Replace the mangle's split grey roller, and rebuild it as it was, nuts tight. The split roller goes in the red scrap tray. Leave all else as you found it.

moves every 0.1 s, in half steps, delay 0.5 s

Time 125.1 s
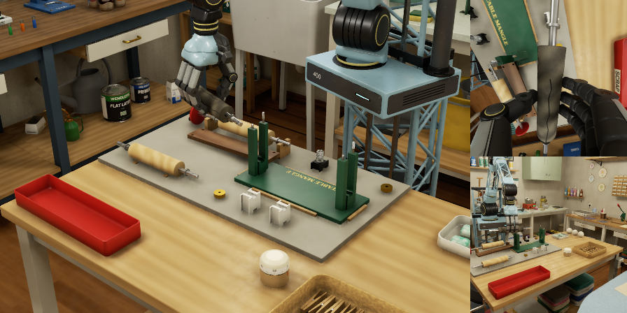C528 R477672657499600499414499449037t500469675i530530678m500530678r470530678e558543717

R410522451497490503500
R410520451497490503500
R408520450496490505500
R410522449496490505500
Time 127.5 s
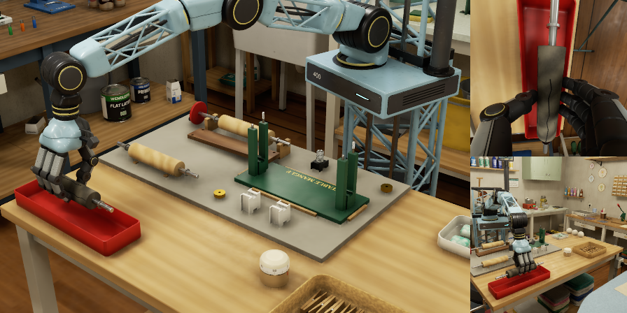C528 R396706612493599492434489426037t500469675i530530678m500530678r470530678e496618682

R502520501
R502512501
R500510500
R499506502t500521493
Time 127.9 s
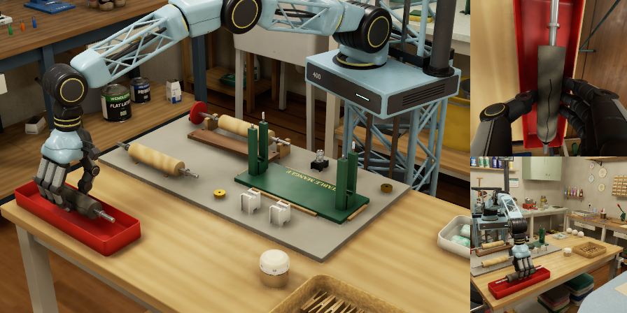C528 R396714612493599492434489426037t500469675i530530678m500530678r470530678e495620681

hold
hold
hold
R502500501t500516495i500490497m500490497r500489497
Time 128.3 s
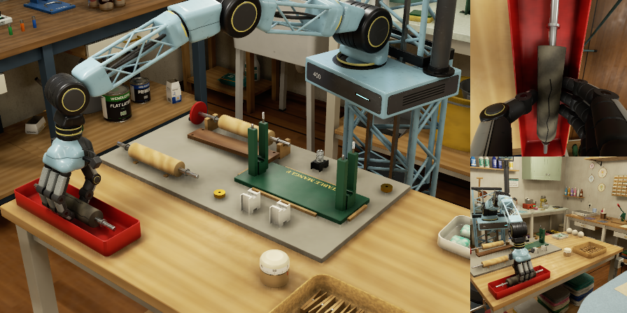C528 R396719612492599492434489426037t500469675i530530678m500530678r470530678e494622681

Rt500506499i500497499m500496499r500496499
Rt500499500i500501500m500501500r500501500
hold
Rt500499500i500501500m500501500r500501500
R500500500t500499500i500501500m500501500r500501500
Rt500497500i500503500m500503500r500503500
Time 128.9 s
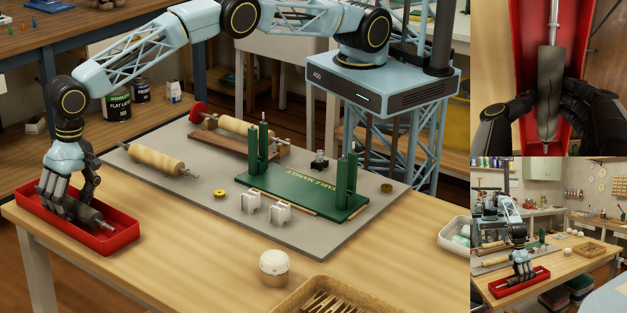C528 R396720613492599492434489426037t500469675i530530678m500530678r470530678e494623681

Rt500496500i500504500m500504500r500504500
hold
Rt500495500i500504500m500504500r500504500
R500498500
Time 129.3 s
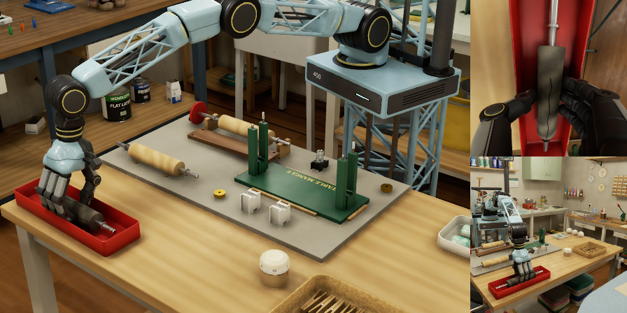C528 R396720613493599492434489426039t500468676i530531678m500531678r470531678e494623681

R500480500t500495500i500504500
R502456501r500503500
R505426508t500499500i500499500m500500501r500501500e516456504
R514416518t500501500m500499500r500499500
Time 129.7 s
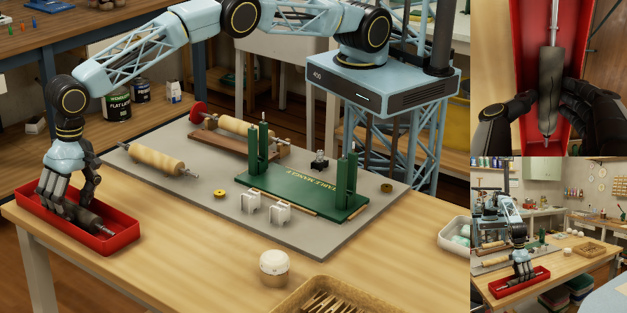C528 R396720613492599492434489426042t500467675i530532678m500532678r470532678e494623681

R530438539501500498500
R544468559503500497500
R553490574503498497500r500499500
R562498579503498497500
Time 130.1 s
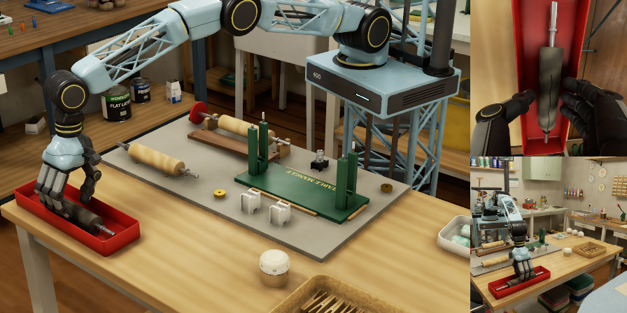C528 R396715613492599492434489426049t500463675i530536678m500535678r470535678e495620681

R566504585504498495500
R565504587506498496500
R563506586506500496500
R566506585504500495500
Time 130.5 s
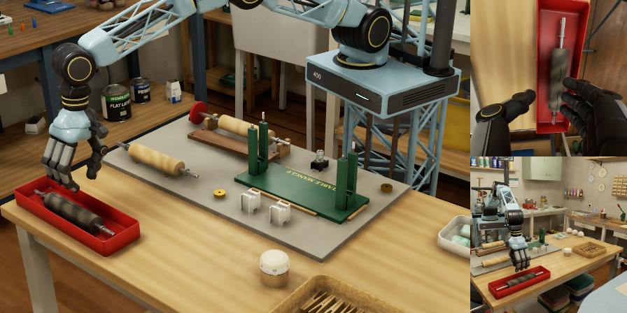C528 R402703621493599492434490426047t500464675i530534678m500534678r470535678e501603685

R566506585504498495500
R564504584506498496500
R565504583506500496500e536454529
R563506582504500495500e534458528
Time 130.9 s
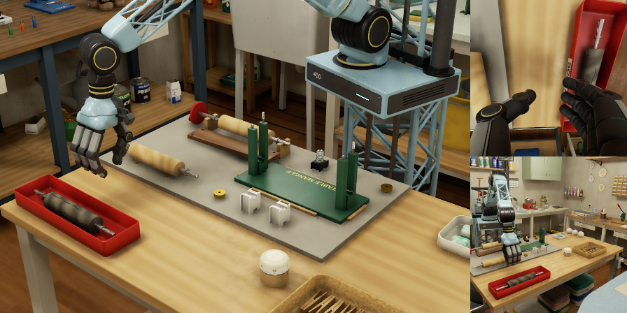C528 R417704641495600495435493424047t500464675i530534678m500534678r470534678e512580695

R551512569504498495500
R532520544
R516522521
hold
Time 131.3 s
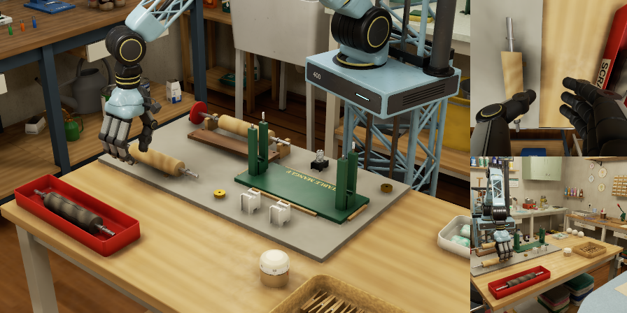C528 R432705659497600497436496424047t500464675i530534678m500534678r470534678e519568703

hold
hold
R498504499t500499500i500501500m500501500r500501500
R494522504500502500500t500495500i500505500m500504500r500504500
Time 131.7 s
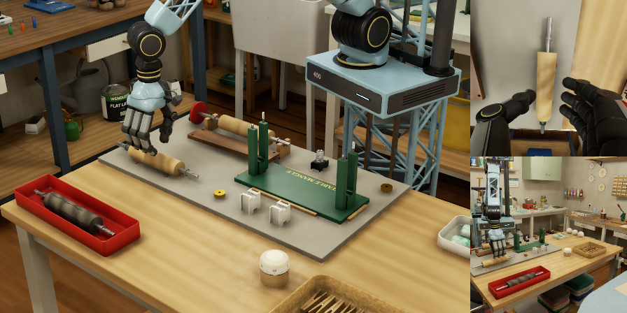C528 R441707671499600499436499423047t500464675i530534678m500534678r470534678e522564707

R490540509
R493550508500502500500
R497548503r500502500
R500538500
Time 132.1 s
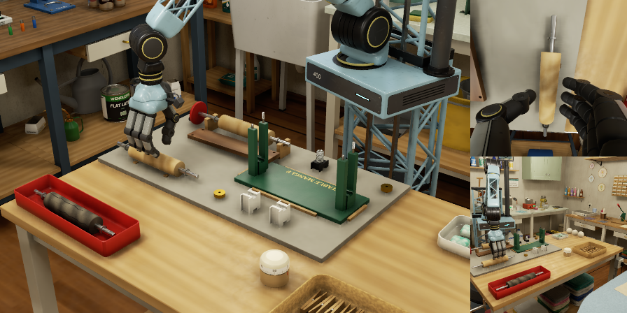C528 R442709672500600499436499423047t500464675i530534678m500534678r470534678e522564707

R500526500
R499510502
hold
R500500500
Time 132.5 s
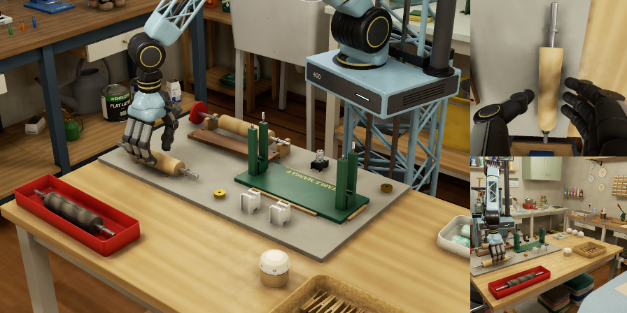C528 R440716673500600500435500424054t500460675i530538678m500538678r470538678e518568706

hold
Rt500501500i500499500m500499500r500498500
R502500501t500504500i500496500m500495500r500495500
Rt500508500i500492500m500492500r500491500
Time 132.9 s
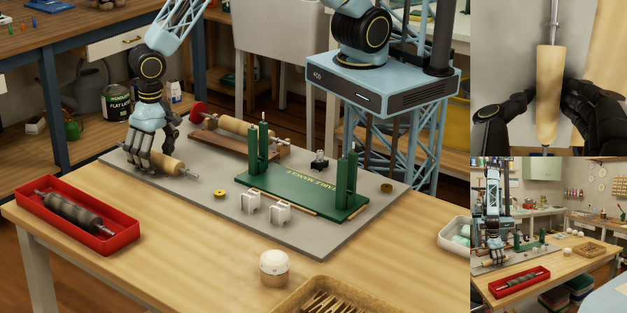C528 R440722673500600500435499424055t500459675i530539678m500538678r470538678e515571704

Rt500510500i500490500m500495500r500495500
Rt500504500i500496500m500495500r500495500
Rt500504500i500496500m500495500r500496500
Rt500505499m500497500
Rt500520494i500490498m500491498r500490498
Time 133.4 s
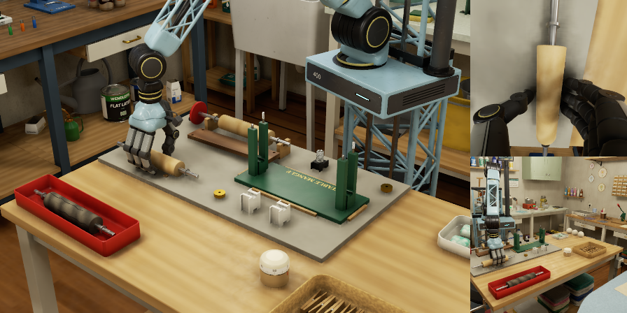C528 R440722673500600500435499424051t500461675i530537678m500536678r470536678e515571704

Rt500532487i500483495m500484495r500484495
Rt500532486i500483494m500483494r500483494
R500496500t500530488i500482495m500482495r500482495
R502484501t500526490i500483495m500484495r500483495
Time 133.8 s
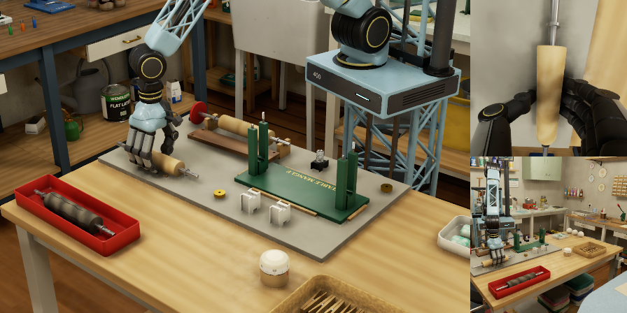C528 R440722673500600500435499424039t500467675i530530678m500530678r470530678e515571704

R502466501502502501500t500525491i500484496m500485496r500484496
R505436498t500524492i500485496r500485496
R511408494500500500500t500523492m500486496r500486496
R527396491t500522492i500486496m500487496
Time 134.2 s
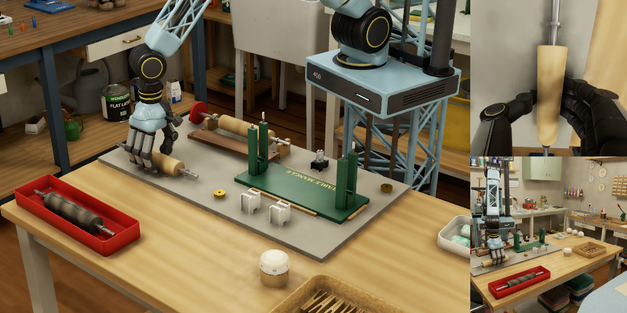C528 R440722673499600500435499424035t500471674i530529677m500529678r470529678e515571704

R542398486t500522493i500487497m500488497r500487497
R561408476t500521493r500488497
R573422470i500488497
R586440466t500520494m500489497
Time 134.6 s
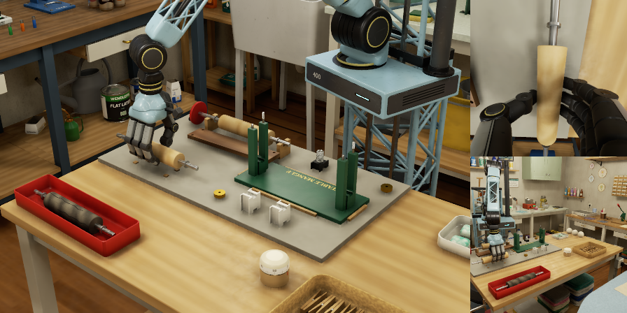C528 R441713673499600500434500425035t500470675i530529678m500529678r470529678e519567705

R593454463t500519494r500489497
R600468461t500518494i500489497
R602474462m500490497
R602478462t500517494r500490497
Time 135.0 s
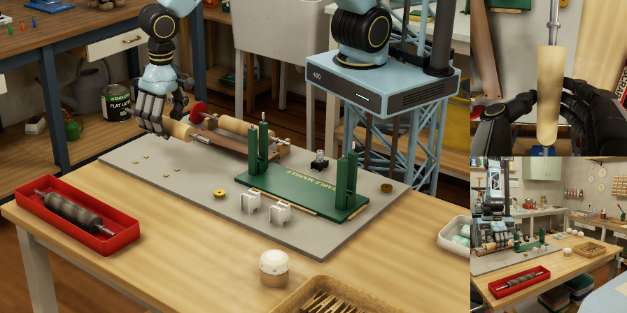C528 R451693669499600500435499424035t500470675i530529678m500529678r470529678e532556711

R603480460t500517495
R603480460i500490497
R600478461
R602478462
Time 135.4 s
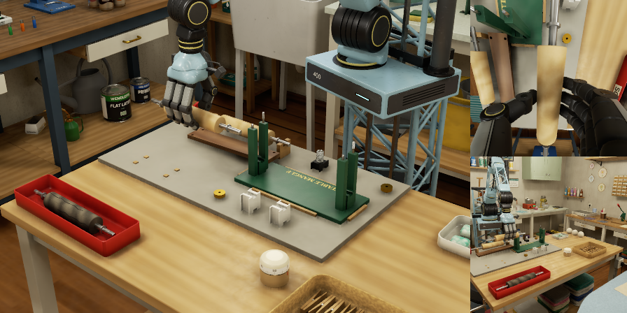C528 R472684661499600500435499424036t500470675i530529678m500529678r470529678e547548714

R603478460
R603478460
R602480462
R600490463
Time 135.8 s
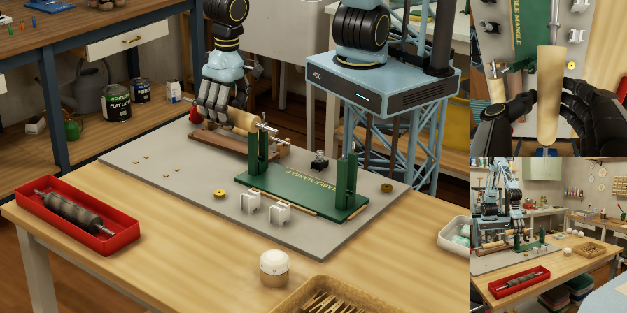C528 R493681652499600500435499424036t500470675i530529678m500529678r470529678e559543717

R593506465
R571538471499500497500
R548568482
R523586491
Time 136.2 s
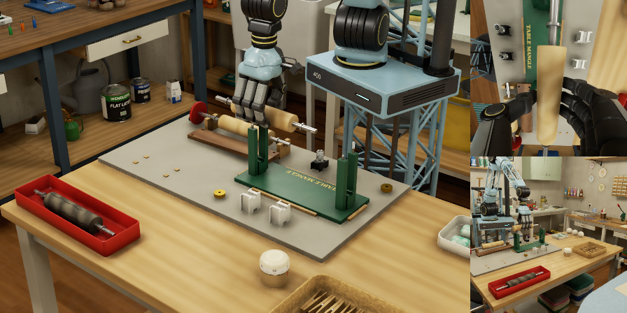C528 R516676644499600500435499424036t500470675i530529678m500529678r470529678e568540721

R507590498e484524440
R499588502
R497584501
R497572501
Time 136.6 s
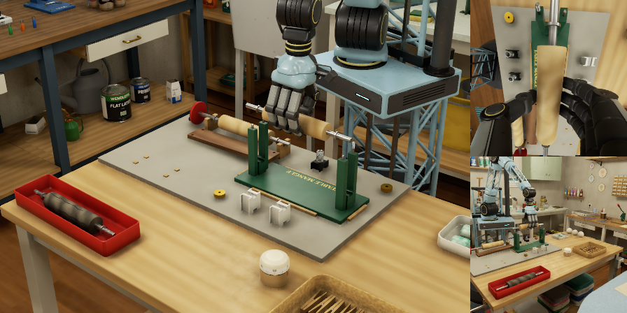C528 R534684637500600500435500424036t500469675i530529678m500529678r470528678e572541717

R499554502
R501526503
R499506502
hold
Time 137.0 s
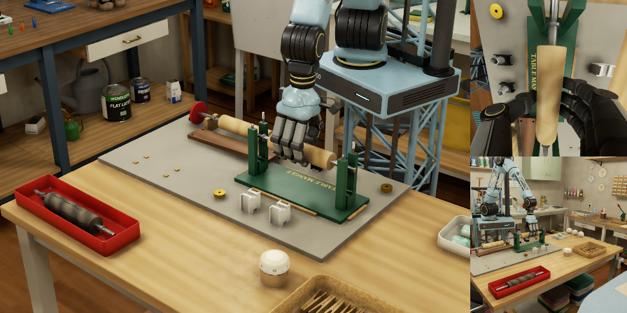C528 R535701636500600500435500424036t500469675i530529678m500529678r470528678e570545707

hold
R501500498
R501504498
R500508500498500499500
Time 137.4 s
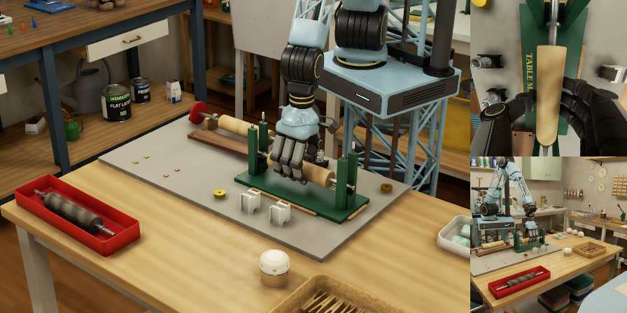C528 R535711636500600500435500424036t500469675i530529678m500529678r470528678e566550698

R500512500
R499512502
R500510500
R500504500
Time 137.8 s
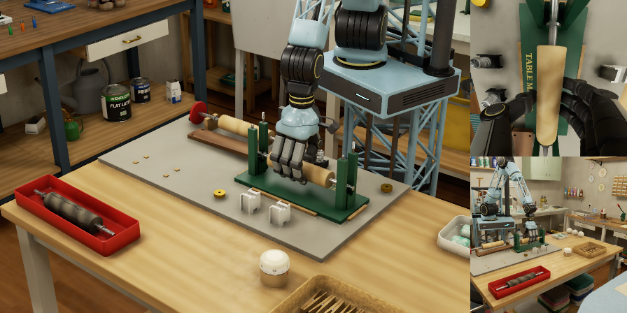C528 R535712636500600500435500424036t500469675i530529678m500529678r470528678e566550698

hold
hold
R499500502t500509498i500495499m500496499r500495499
Rt500499500i500499500m500499500r500499500
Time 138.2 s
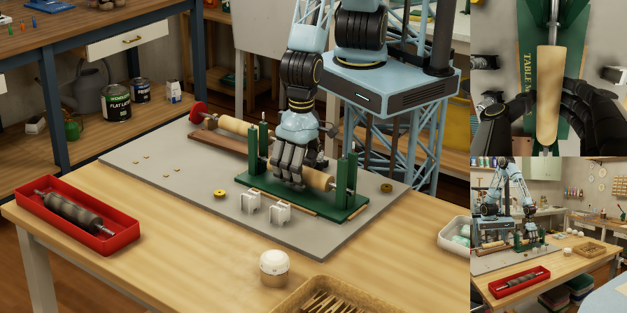C528 R535715636501600499435500424036t500469675i530529678m500529678r470528678e564551696

Ri500501500m500501500r500501500
hold
Rt500500499i500501500m500501500r500501500
Rt500499500i500501500m500501500r500501500
Rt500495500i500505500m500505500r500506500
Rt500491500i500508500m500508500r500509500
Rt500492500r500507500
Rt500495500
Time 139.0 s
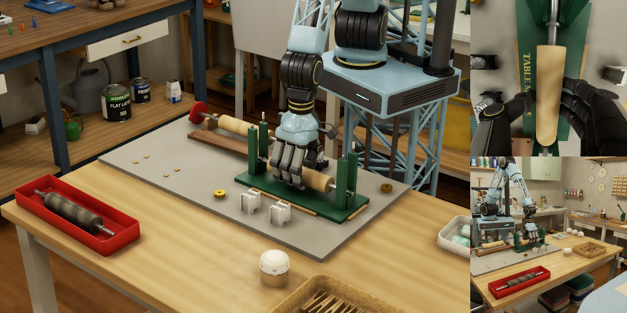C528 R535715636500600499435499424039t500467676i530530678m500530678r470530678e564551696

hold
hold
R500492500
R500478500
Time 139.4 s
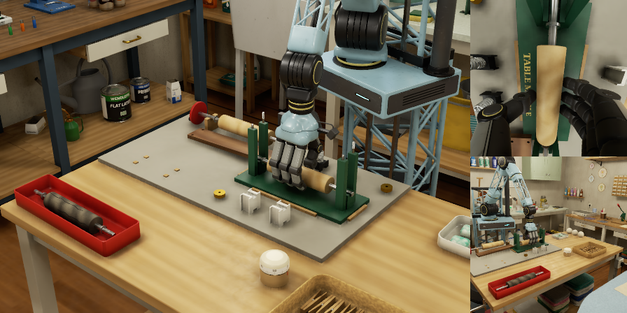C528 R535715636501600499435499424047t500464676i530534678m500534678r470534678e564551696

R500462500
R500448500
R500448500
R502458501502500501500
R502476501
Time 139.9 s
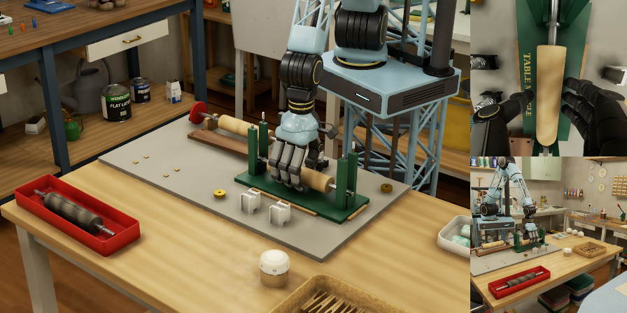C528 R535715636501600499435499424055t500459675i530538678m500538678r470538678e564551696

R501490498
hold
hold
hold
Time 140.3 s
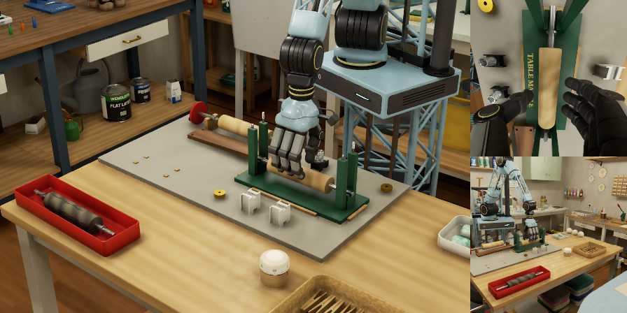C528 R535704636500600499435499424056t500459675i530538678m500538678r470538678e568546704

Rt500497502i500505501m500503501r500505501
Rt500485505i500520502m500515504r500520502
Rt500466505i500552498m500534504r500554497
Rt500455500i500571485m500544500r500571485
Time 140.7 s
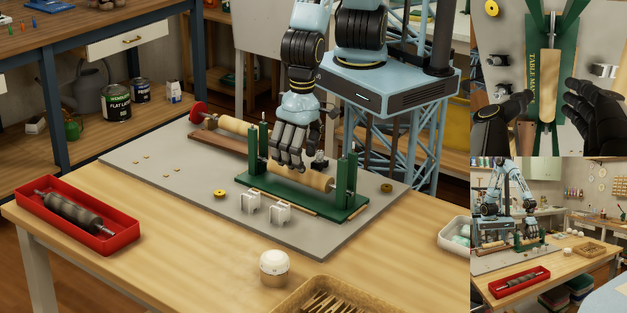C528 R535702636500600499435500424056t500459675i530538678m500538678r470538678e568546705

Rt500465497i500564478m500538496r500564478
Ri500532484m500522495r500532484
Rt500487496i500515489r500515489
Ri500506495r500505495
Rt500495498i500505495r500510492
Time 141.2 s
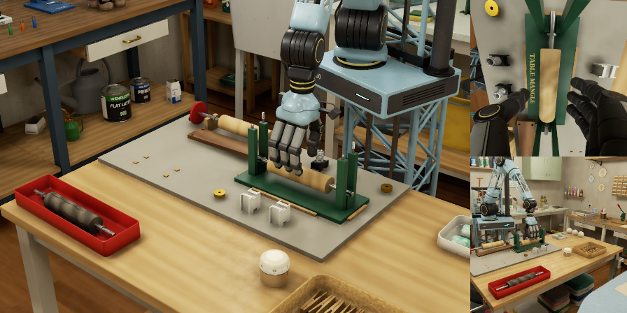C528 R535702636500600499435500424083t500446680i530559681m500553682r470559681e568546705

R499490497500496500500t500502499i500507494m500496500r500507494
R496474494500490500500t500507500m500493500r500505495
R494470487499482502500t500509500m500490500
R493482480500474500500t500510500m500490500
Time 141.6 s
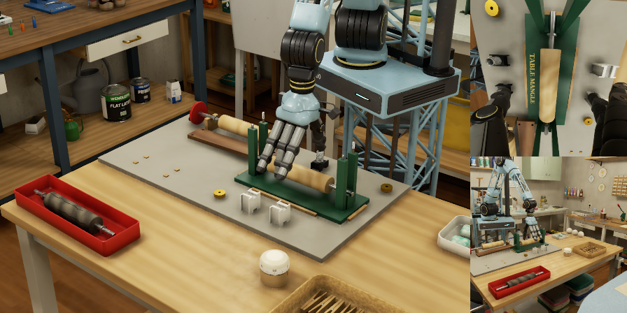C528 R535702636500600499435500424152t500412678i530617664m500590678r470617664e568546705

R488496474500468500500t500510500m500490500
R485504473500464500500t500508500m500490500
R488506474500464500500t500507500m500489500
R489508472500466500500t500506499m500489500
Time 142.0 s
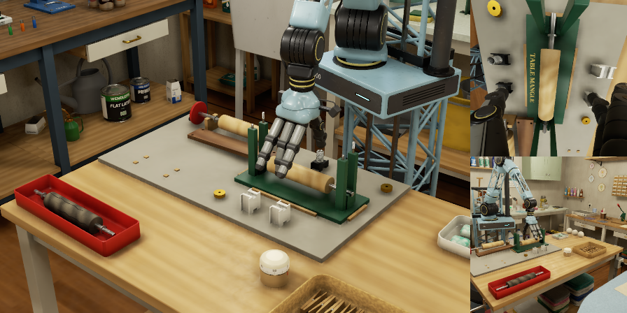C528 R534699635500600499439499421149t500413676i530623659m500585678r470624658e569545707

R489508472500464500500t500506499m500489500
R488508474500464500500t500507499m500489500
R488508474500466500500t500508500m500488500
R487508472500466500500t500508500m500488500
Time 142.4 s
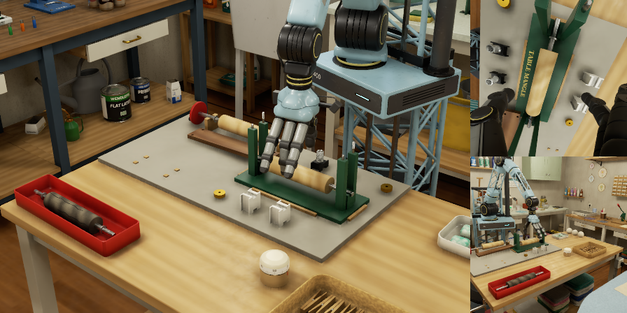C528 R532698630500600499460499408125t500423677i530625657m500572678r470624657e565547704

R488508474500464500500t500509500m500488500
R487508473498464499500t500509500m500489500
R488508474498464499500t500509500m500489500
R487508473499466502500t500510500m500488500
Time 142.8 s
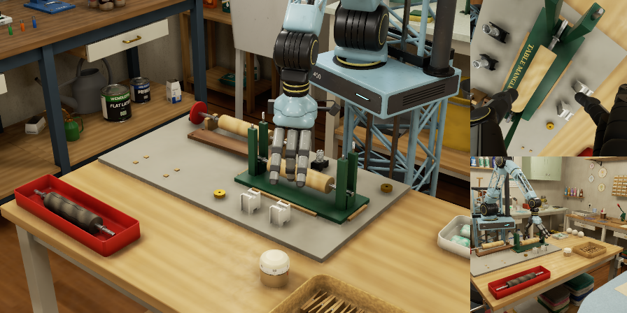C528 R530699625500600500482500402107t500430676i530625657m500560678r470624657e562549701

R489508472500466500500t500510500m500488500
R489508472500464500500t500509500m500494500
R488508474500464500500t500510500m500495500
R488508474500466500500t500511500m500496500
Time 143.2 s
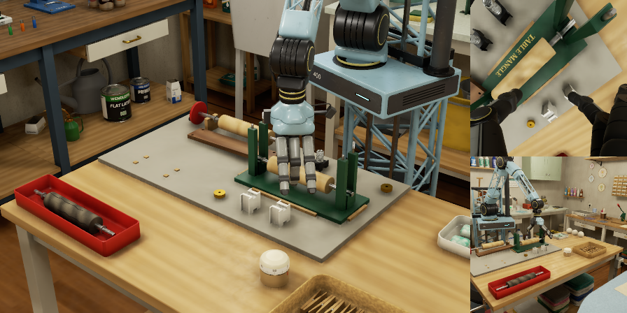C528 R528701619500600500509500400084t500439676i530625657m500546678r470624657e557552697

R489508472498466499500t500512500
R487508473498464499500t500512500
R488508474500464500500t500504499m500494498r500500501
R488508474500466500500t500514496i500497502m500477492r500496504
